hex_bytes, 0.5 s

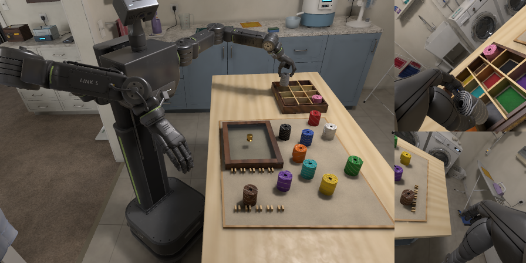R -85 453 511, 0 100 0, 75 0 -66, 81, tips 13 -10 103, 18 89 104, 3 90 105, -11 90 102, -24 88 86. L 437 585 1283, 0 100 0, -100 0 4, 44, tips 12 -10 105, 20 -66 105, 5 -67 105, -8 -36 47, -18 -35 43. Base. Camera 723, -4 59 81, 100 7 0

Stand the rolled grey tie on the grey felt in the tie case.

8008008008008008000008008008008008008008008008008008008008008008008017EDACC800800800A43800800800800800800800800800800800800800800800800800800
